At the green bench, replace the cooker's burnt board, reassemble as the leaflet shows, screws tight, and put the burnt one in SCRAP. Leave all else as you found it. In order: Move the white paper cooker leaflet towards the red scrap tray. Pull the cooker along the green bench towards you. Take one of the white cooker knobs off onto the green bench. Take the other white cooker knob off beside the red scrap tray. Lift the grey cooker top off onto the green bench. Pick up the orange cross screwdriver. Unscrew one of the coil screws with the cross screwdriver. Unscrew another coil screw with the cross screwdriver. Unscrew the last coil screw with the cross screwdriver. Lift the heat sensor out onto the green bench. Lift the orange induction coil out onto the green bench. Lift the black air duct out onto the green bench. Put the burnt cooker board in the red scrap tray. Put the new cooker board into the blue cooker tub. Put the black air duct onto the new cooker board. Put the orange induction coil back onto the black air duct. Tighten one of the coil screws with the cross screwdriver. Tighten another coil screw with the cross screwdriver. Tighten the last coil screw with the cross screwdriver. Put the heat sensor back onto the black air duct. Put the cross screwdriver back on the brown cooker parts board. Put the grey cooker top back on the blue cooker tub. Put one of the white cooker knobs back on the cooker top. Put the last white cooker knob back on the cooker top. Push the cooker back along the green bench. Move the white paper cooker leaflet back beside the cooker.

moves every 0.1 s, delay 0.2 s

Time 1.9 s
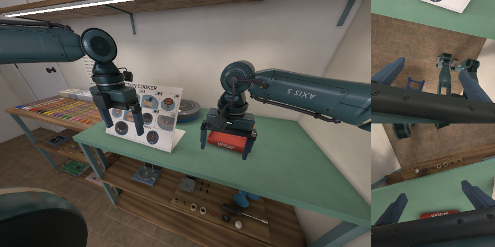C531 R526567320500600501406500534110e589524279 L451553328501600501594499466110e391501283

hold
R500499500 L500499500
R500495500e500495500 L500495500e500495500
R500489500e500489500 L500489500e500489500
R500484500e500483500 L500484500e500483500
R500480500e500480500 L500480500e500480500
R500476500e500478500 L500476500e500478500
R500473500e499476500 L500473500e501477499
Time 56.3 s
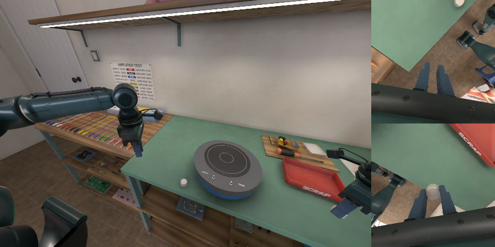C531 R610598293499600501591500542026e632544222 L456583333500600500517500402016e388532300

R514555494
R502547499500500500500
R499528500
R499512500
R499504500500500500516
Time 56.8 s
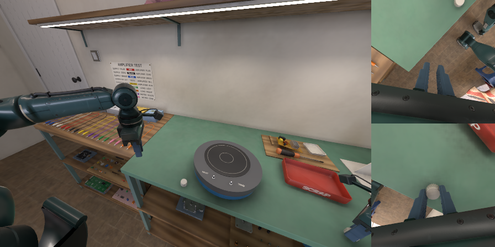C531 R623620288500600500591500542026e632550215 L456583333500600500517500402016e388532300

hold
hold
hold
hold
hold
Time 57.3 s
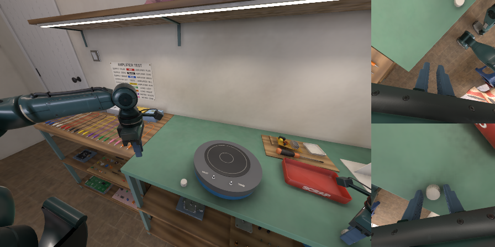C531 R623621288500600500591500542042e632550215 L456583333500600500517500402016e388532300

R500480500 L524507513500507500540
R500460501 L549515526500514500540
R499452504 L562519532500518500540
R494455508500499500538 L562519533500518500540
R480467521500491500500e499488523 L561519533500518500540e536500523
R468483534499482500500e496490540 L562519533500518499537e563504527
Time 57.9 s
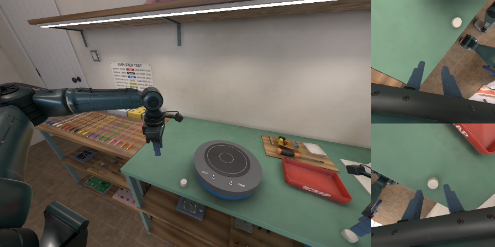C531 R621603290500600501590500543042e632546215 L478590345500600499495499400043e409528317

R462494542499478500500e493494550 L562519533500518500500e569507523
R461499543500479500500 L559519531501517500500
R461500543500479500500 L538519520501511500500
R460500543500479500500 L517517509501505499500
R459500543500479501500 L503511503
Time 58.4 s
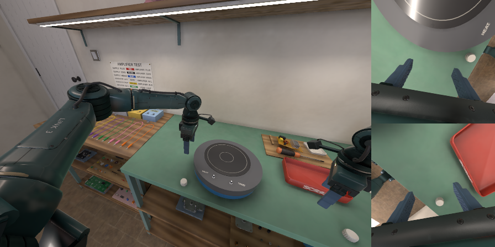C531 R603597310500600500570500571080e627542239 L506598360499600499467499406080e440532327

R460501542500480501500
R460501543500479500500
R463503540501480500500
R475508527501487500500
R490513511
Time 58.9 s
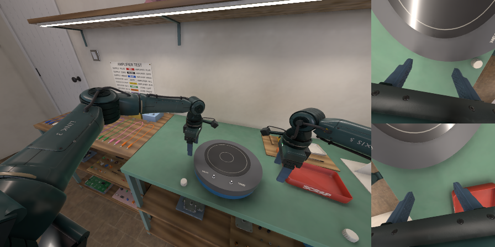C531 R582598332500600499538501592080e613543264 L507601361500600500466500406080e441534328

R499510502
hold
hold
R501511500 L501512500
R502521501 L502523499
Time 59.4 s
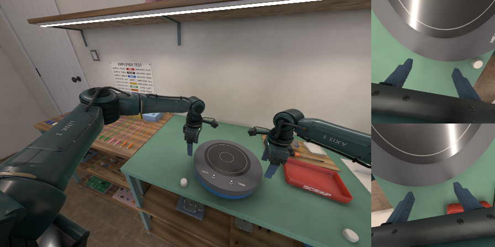C531 R579601335500600500535500594080e610545266 L507601361500600500466500406080e441534328

R501525500 L502528499
R500521500500499500500 L501522500
R500512500 L500513499
R500505500 Le501499500
L500501500
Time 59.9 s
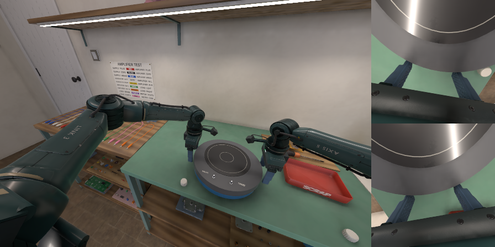C531 R579611335500600500534500594080e610550267 L507612361500600500466500406080e442540328

hold
R500499501
R498499502 L502500499
R495499502 L505500498
R493500502 L507500497
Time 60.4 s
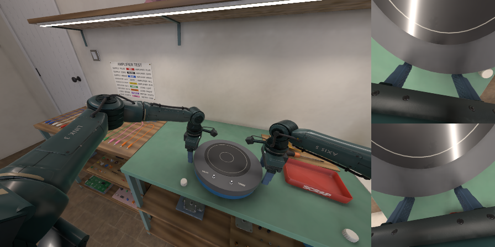C531 R579611335500600500534500594080e609550267 L508612361500600500466500406080e442539328

R493500502 L507500497
R490500503500500501500 L509500496
R489500504 L511500496
R487500504 L512500495
L513500495
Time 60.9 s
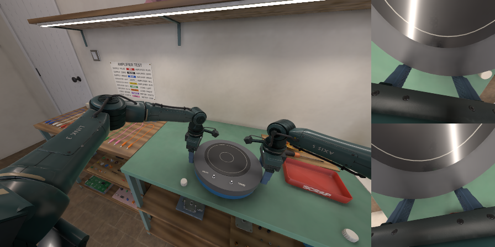C531 R578611336502600499534500594080e608550268 L508612361499600500466500406081e444539329

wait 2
R487499504 L513499494
R487497504501499502500 L513496495499501498500
R487493504 L513493495
R487489504 L513489495
R487482504 L513482494
R486478504 L513477494
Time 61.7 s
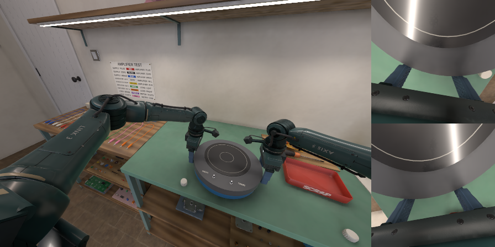C531 R578610335502600499534500594080e608549268 L508612360498600500466500406081e444538328

R486475504 L513474494
R486473504 L513473494
R486476504 L512476494
R487482504 L512481494
R487488504 L512487494
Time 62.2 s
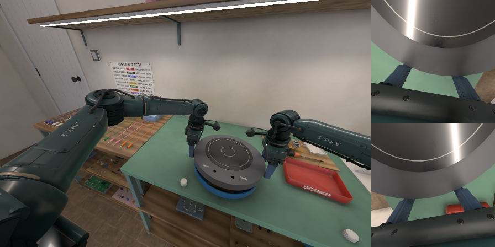C531 R578600335502600499534501594080e609544268 L508601361498600500466499406081e443534328

L513492494500501498500
hold
hold
hold
B501501504
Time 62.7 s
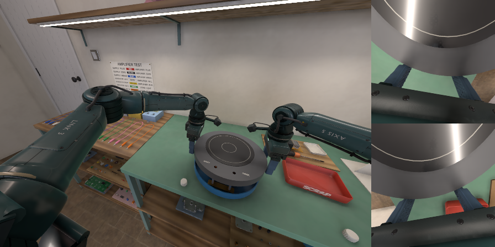C531 R578597335502600499534501594080e609543268 L508598361498600500466499406081e443533328

B504503515
B509507530
B513510546
B516513559
B517515568
